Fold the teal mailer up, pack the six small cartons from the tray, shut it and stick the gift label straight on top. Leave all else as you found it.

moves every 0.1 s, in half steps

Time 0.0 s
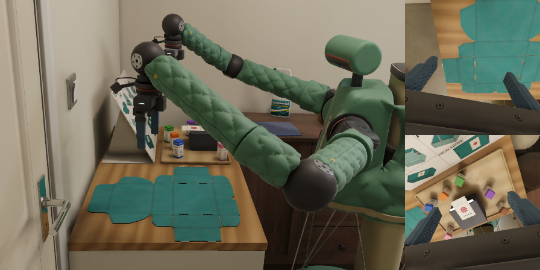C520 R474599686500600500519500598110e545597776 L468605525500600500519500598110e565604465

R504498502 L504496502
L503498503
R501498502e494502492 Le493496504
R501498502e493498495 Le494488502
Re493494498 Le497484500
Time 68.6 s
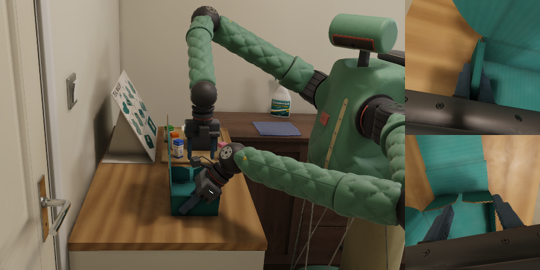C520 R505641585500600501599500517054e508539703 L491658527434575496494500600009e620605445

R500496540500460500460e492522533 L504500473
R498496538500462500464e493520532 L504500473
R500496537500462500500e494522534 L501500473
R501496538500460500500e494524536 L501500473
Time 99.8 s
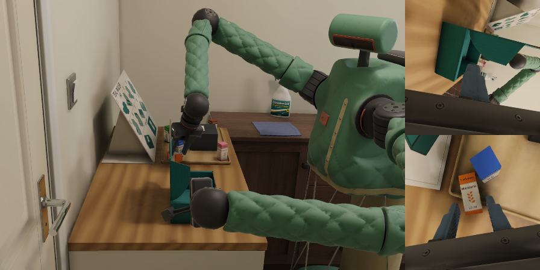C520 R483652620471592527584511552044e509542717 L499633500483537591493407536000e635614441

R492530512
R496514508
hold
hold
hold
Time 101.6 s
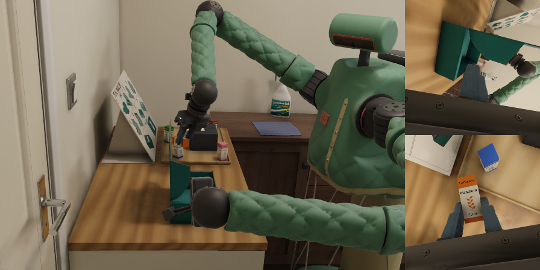C520 R488638612467591526577511562028e513534714 L499633500483537591493407536000e635614441

R533488430505466503500
R537492426505464503500e495496426
R537492426505462503500e496494424
R535492426505462503500e495500426
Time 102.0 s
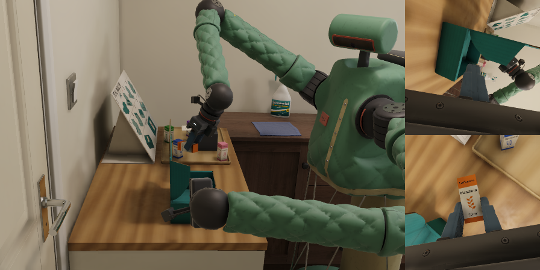C520 R496637595458589519557509582028e513531700 L499633500484537591493407536000e635614441

R529494426505462503500e493504427 L503494503
R525496427505462503500
R522498427505464503500
R517500428505464503500
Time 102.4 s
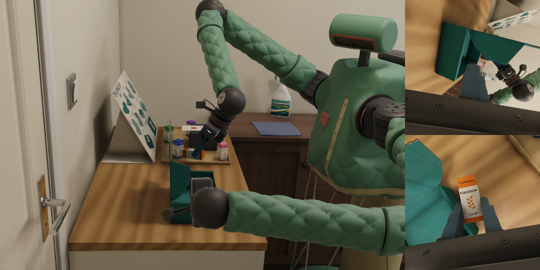C520 R501637579452587511532506594028e513531687 L499633500483537591493407536000e635614441

R516500426505462503500e497514432
R513500426505464503500e500512435
R515502427505464503500
R510512437504468505500
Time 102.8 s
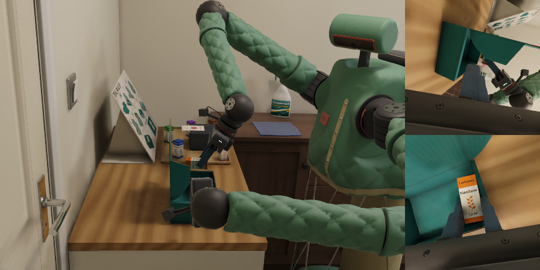C520 R504638562448586502505501600028e513532674 L499633500483537591493407536000e635614441

R501524449503474503500
R491542468501484502500
R484556484501492502500
R479564497
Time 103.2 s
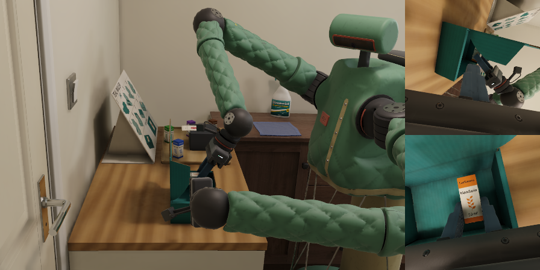C520 R501649556447585498495499600028e511538667 L499633500483537591493407536000e635614441

R477566501e481548474
R488550502
R498530504
R503510503
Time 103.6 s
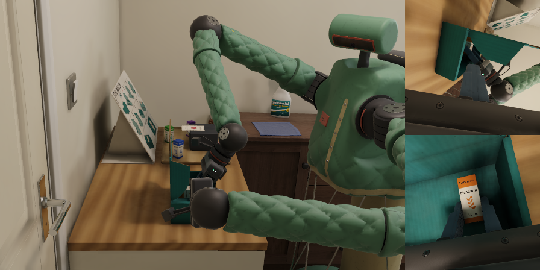C520 R498659556447585498495499600028e508545663 L499633500483537591493407536000e635614441

hold
hold
R501498502
R501498502500500500514
hold
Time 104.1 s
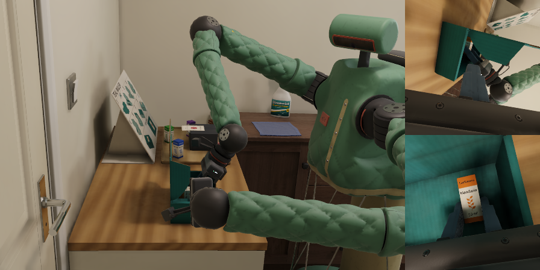C520 R499659556447585498495499600029e508545663 L499633500483537591493407536000e635614441

hold
hold
R504494502
R514476504
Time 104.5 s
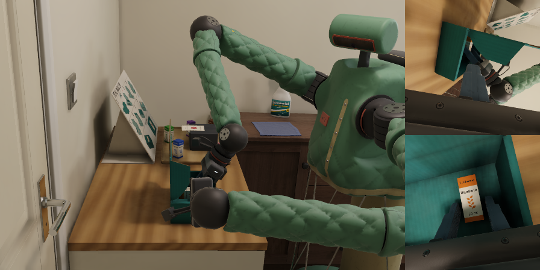C520 R499658556447585498495499600042e508545663 L499633500483537591493407536000e635614441

R527454504
R542430504
R551416507499500498500e521458506
R541424523499504496500
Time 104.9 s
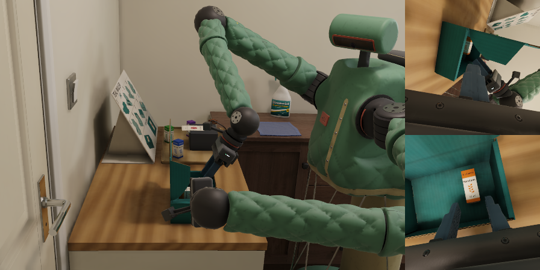C520 R508643557447585497495500600042e512536666 L499633500483537591493407536000e635614441

R522440544496512493500
R494464570494520487500
R474482590493524482500
R466490602494526481500e482520599
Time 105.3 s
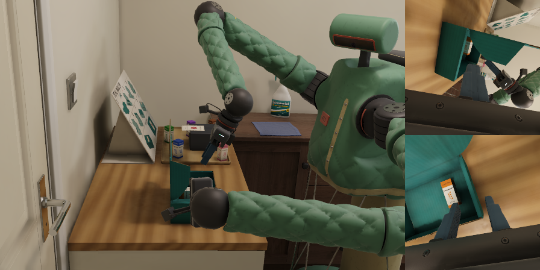C520 R506637573456590501510504599042e511533683 L499633500483537591493407536000e635614441

R467492601494528481500e488520597
R470490601493530480500e490524603
R470490601493528480500e493528603
R466490599494528481500e497530602
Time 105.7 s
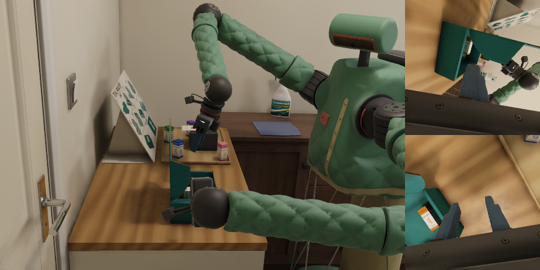C520 R498635594471596504532506595042e510536708 L499633500483537591493407536000e635614441

R465490601494528481500e502534601
R467490601493528480500e507534599
R471488598494528481500e510534596
R469488600494528481500e515536592
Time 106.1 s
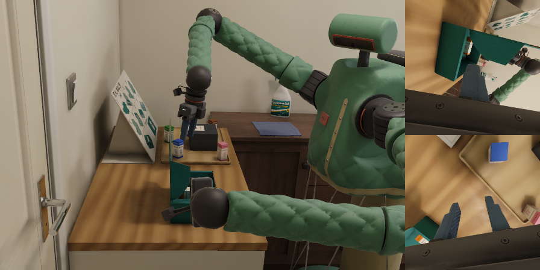C520 R491633616486599504552504586042e513542732 L499633500483537591493407536000e635614441

R468490598494528481500e517536585
R470494591493526482500e518536577
R475502579494522484500e515536564
R484520553497514490500e502534533
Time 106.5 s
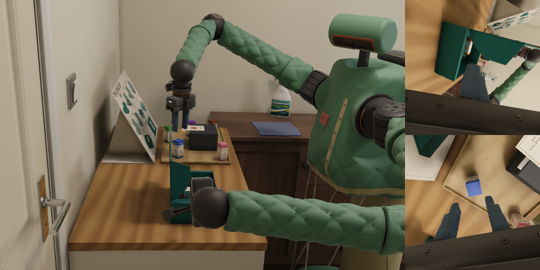C520 R484634634499600500566501575042e518549751 L499633500483537591493407536000e635614441

R492536525499506496500e490528506
R499528508
hold
hold
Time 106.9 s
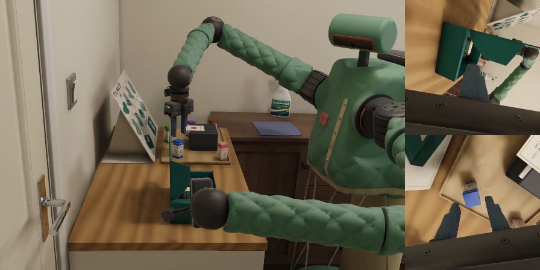C520 R484639635500600500567500574042e518553754 L499633500483537591493407536000e635614441

hold
hold
hold
R498508501
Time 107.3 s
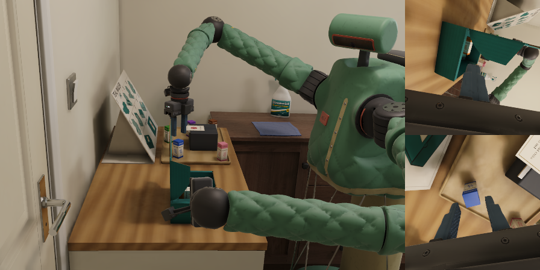C520 R484639635500600500567500574042e518553754 L499633500483537591493407536000e635614441

R498520501500498500500
R500532503500496500500
R500536503500494500500
R500534503
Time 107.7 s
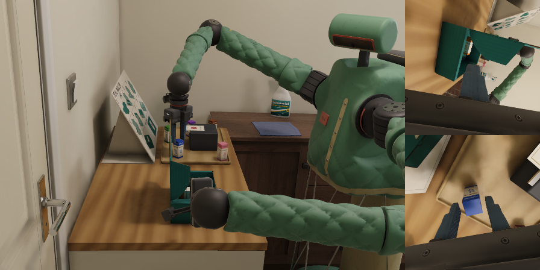C520 R483645635500600500565500576042e516556753 L499633500483537591493407536000e635614441

R500526503e487512485
R503514503
hold
hold
R501498502
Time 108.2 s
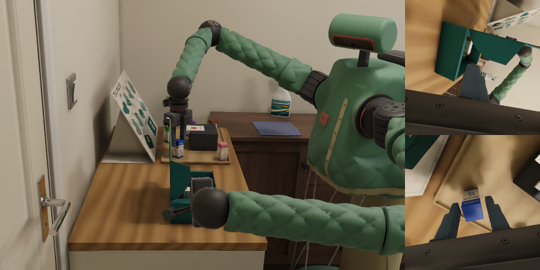C520 R483649635500600500565500576042e516557753 L499633500483537591493407536000e635614441

R501498502500500500485
hold
hold
hold
R501494502
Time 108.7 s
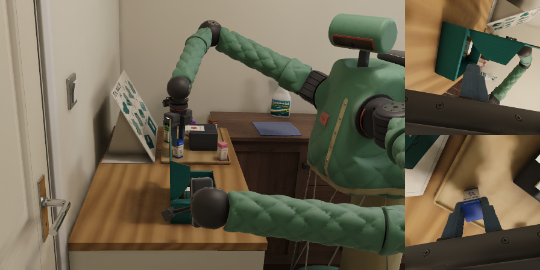C520 R483649635500600501565500576028e515557752 L499633500483537591493407536000e635614441

R501472502
R501446502
R503418503e510474499
R502400499e513464494
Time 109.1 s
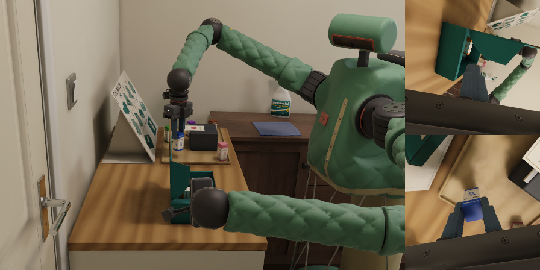C520 R483642635500600501565499576028e518553754 L499633500483537591493407536000e635614441

R508416478501494504500e502464472
R514442451502488509500e487466448
R520470425505482512500e474468420
R525494406506478516500e466472398
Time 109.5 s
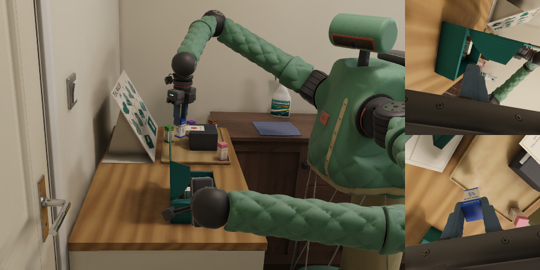C520 R485626628496600501560502580028e517544745 L499633500483537591493407536000e635614441

R528504397506476519500e467476387
R530500399506476519500e471476385
R529500402506474519500e474480383
R528502400504474517500e479482382
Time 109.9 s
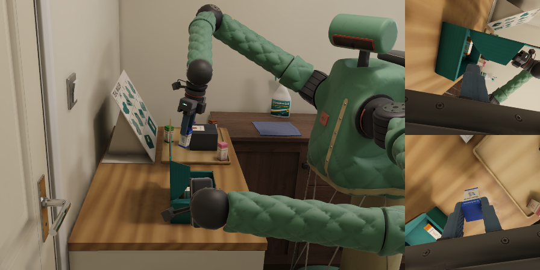C520 R492627602480598505542504591028e513537722 L499633500484537591493407536000e635614441

R525502400504476517500e484486380
R521500398506476519500e489490378
R520500397506476519500e493492377
R520500397504476517500e496496378
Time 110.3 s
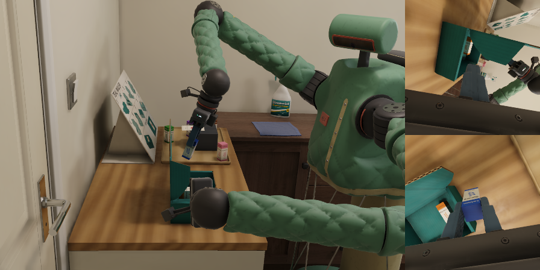C520 R496628579466594504524504597028e511533697 L499633500484537591493407536000e635614441

R517500396504474517500e501500381
R518500398506474519500e507502381
R518500398506476519500e510506382
R515504401504476517500e511512389
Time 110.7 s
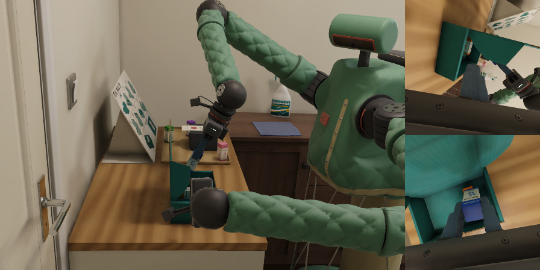C520 R500628556453589501505502600028e514531673 L499633500484537591493407536000e635614441

R505522422503482513500e505524407
R490542454502488509500
R476560481500494506500
R473572496
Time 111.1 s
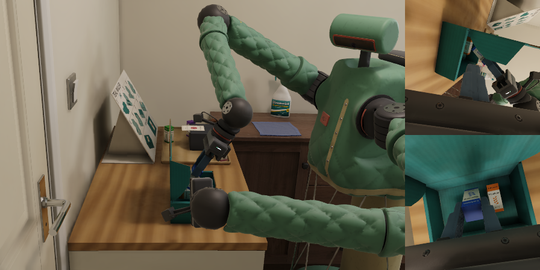C520 R499638543447585498495499600028e514536659 L499633500483537591493407536000e635614441

R479564502
R491554502
R513536502
R529522504
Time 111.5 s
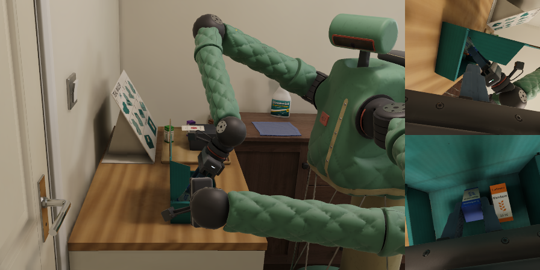C520 R496650543447585497495500600028e511543656 L499633500483537591493407536000e635614441

R532524504e499516474
R527530504
R517534504
R508536504
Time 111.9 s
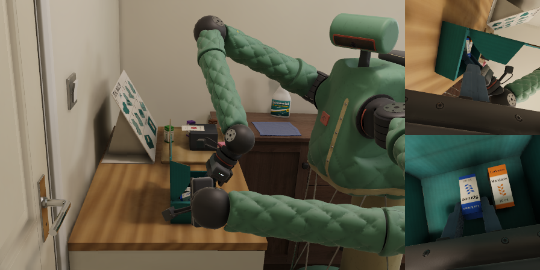C520 R502656543447585497495500600028e511545653 L499633500483537591493407536000e635614441

R504522505
R503504503
hold
hold
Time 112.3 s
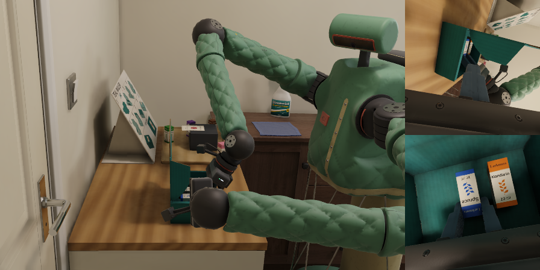C520 R502660544447585497495500600028e511546652 L499633500484537591493407536000e635614441

hold
hold
hold
R500494503
hold
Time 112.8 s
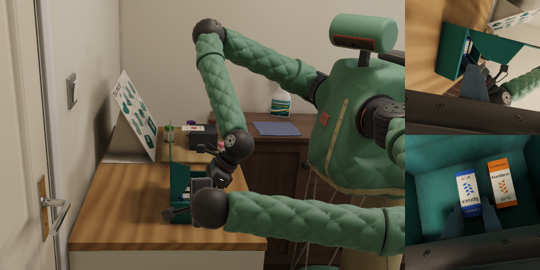C520 R502659544447585497495500600028e511546652 L499633500483537591493407536000e635614441

hold
hold
R501498502500500500514
hold
hold
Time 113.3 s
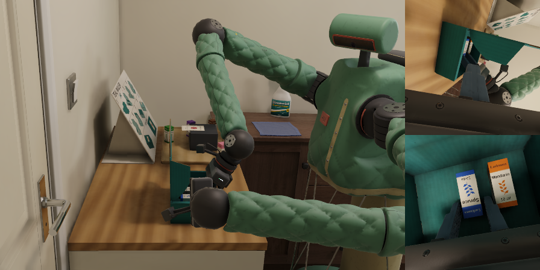C520 R502659544447585497495500600042e510547652 L499633500483537591493407536000e635614441

hold
R510484502
R521464503
R535440504
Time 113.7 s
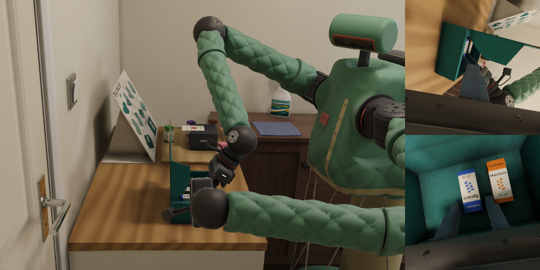C520 R505655544447585497495500600042e511544652 L499633500483537591493407536000e635614441

R549420506
R554418514499504498500e521458509
R546432532498510494500e514466522
R531452555495516491500
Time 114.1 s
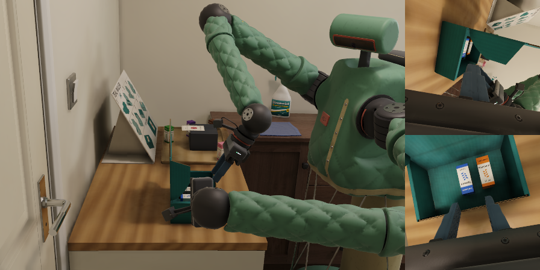C520 R515639548449586498499501600042e516534657 L500633500483537591493407536000e635614441

R520472580494524487500
R512488595493530485500
R512492600491534484500e481508579
R512492600493534482500e483508585
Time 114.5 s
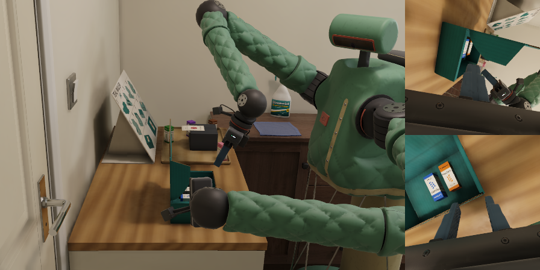C520 R518636568459591503522506597042e513532675 L499633500483537591493407536000e635614441

R513490599493532482500e486510588
R513490599491534484500e488514594
R513492599491534484500e490516597
R513492599493532482500e495520599
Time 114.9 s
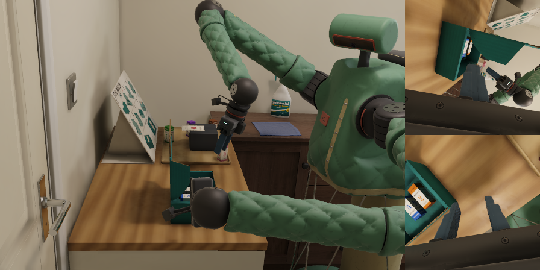C520 R520635589472596506546508589042e512532697 L499633500483537591493407536000e635614441

R512492600492534481500e500520605
R512492597493534482500
R512490597491534484500
R513490599491532484500e515530613
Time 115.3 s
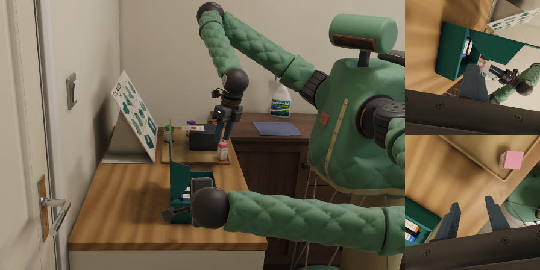C520 R523633610486599505567506574042e514536723 L499633500483537591493407536000e635614441

R512490597493532482500e521530611
R512492592493532482500e524532606
R511498585493530485500e526536599
R509514566495522488500e517536570
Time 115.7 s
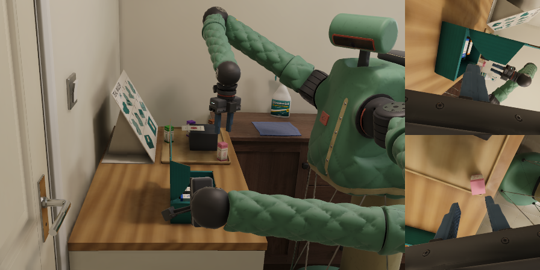C520 R525633629498600500583502556042e520542748 L499633500483537591493407536000e635614441

R505534537498512494500
R502534514
R501516504
R501502502500500500500
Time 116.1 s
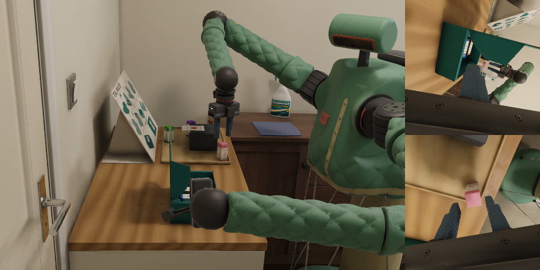C520 R525638632500600500584500554042e521546753 L499633500484537591493407536000e635614441

hold
hold
hold
R500508503
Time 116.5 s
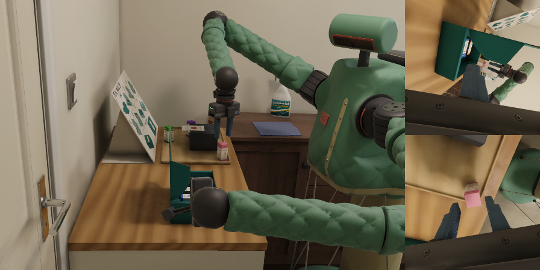C520 R525638632500600500584500554042e521546753 L499633500483537591493407536000e635614441

R501520502500502500500
R501530502500504500500
R503536503500504500500
R503534503e483516483
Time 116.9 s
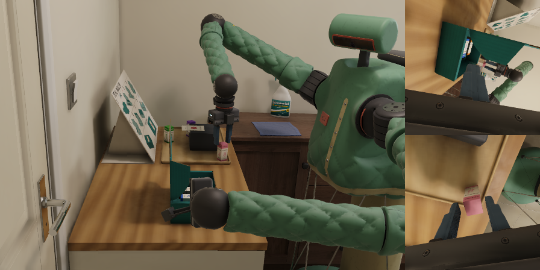C520 R525646632500600500586500552042e518550752 L499633500483537591493407536000e635614441

R501526502e487510485
R503514503
hold
hold
hold
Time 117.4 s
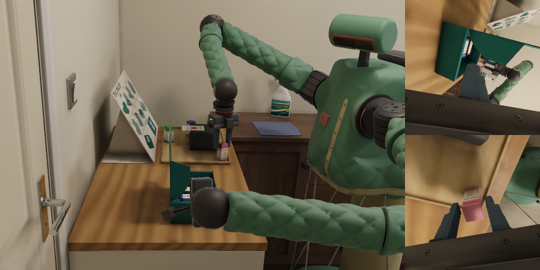C520 R525649632500600500586500552042e518550751 L499633500483537591493407536000e635614441

R501498502500500500485
hold
hold
hold
R501494502
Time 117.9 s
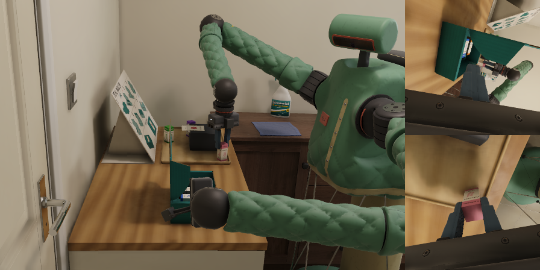C520 R525649632500600500586500552028e517550751 L499633500483537591493407536000e635614441

R501472502
R501446502
R503420503e518472509
R502404499e522462505
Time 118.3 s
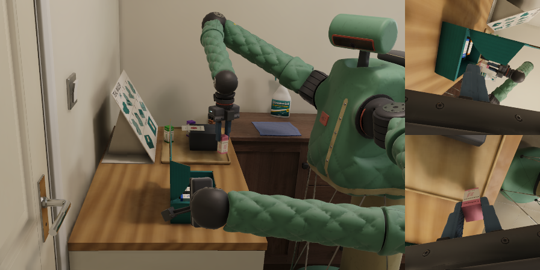C520 R525639632500600500586500552028e521546753 L499633500483537591493407536000e635614441

R496414480503494503500e508462478
R490440454504486507500e488466442
R482470426506476510500e470466405
R478492406507470515500e460472379
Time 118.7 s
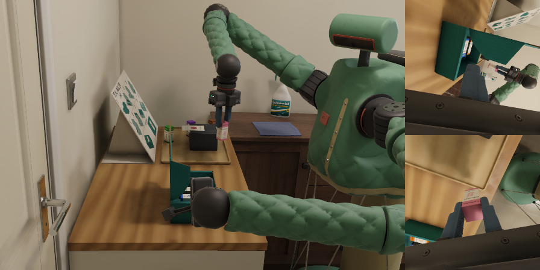C520 R523625622495600503580502560028e520537743 L499633500483537591493407536000e635614441

R479504400509468516500e460480369
R479502400507468515500e467484371
R479500400506468516500e472488374
R479500397507468518500e477494373
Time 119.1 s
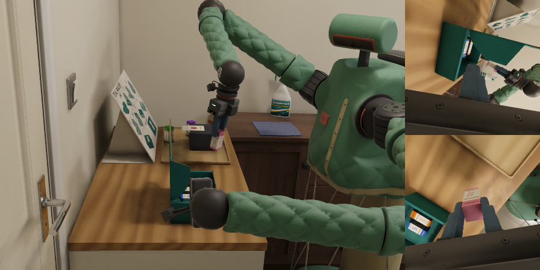C520 R518626600483598506563506578028e514532716 L499633500484537591493407536000e635614441

R479502400509468516500e482500376
R477502399507468515500e487502383
R476500397506468516500e493504383
R477500396507468518500e496508383
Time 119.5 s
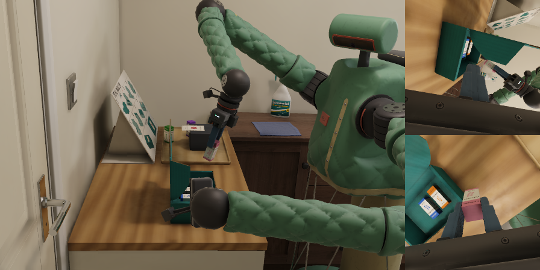C520 R513627577470595507541507591028e513531691 L499633500483537591493407536000e635614441

R479500397507468518500e499512388
R477500399506468516500e503514392
R477500399506468516500
R477500399506468516500
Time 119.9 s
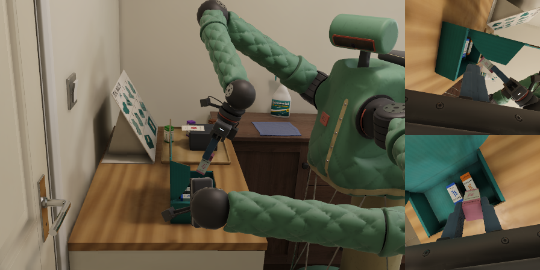C520 R508628554458591504518504598028e514532669 L499633500483537591493407536000e635614441

R477502399506468516500
R477508404506470516500
R474526433505478512500e504534424
R471546459502486509500e496540443
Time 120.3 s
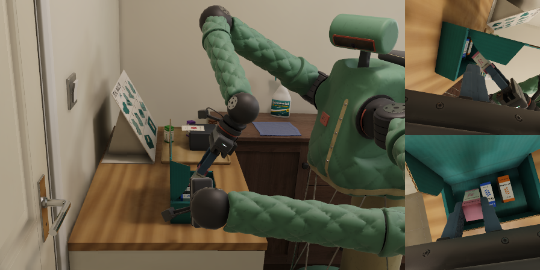C520 R503631534449586499497500600028e517536652 L499633500483537591493407536000e635614441

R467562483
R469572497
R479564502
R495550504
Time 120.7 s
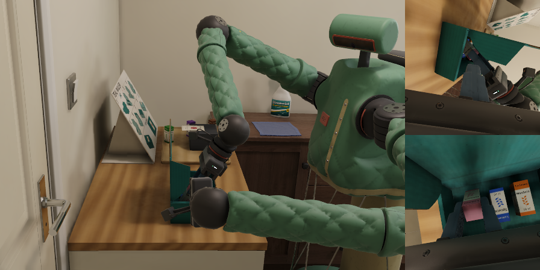C520 R496646531447585498495500600028e514544647 L499633500483537591493407536000e635614441

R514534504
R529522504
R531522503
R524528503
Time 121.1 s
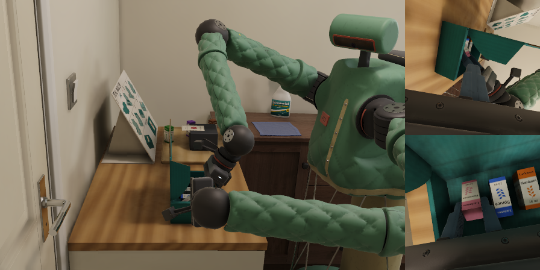C520 R500652531447585497495500600028e513547644 L500633500483537591493407536000e635614441

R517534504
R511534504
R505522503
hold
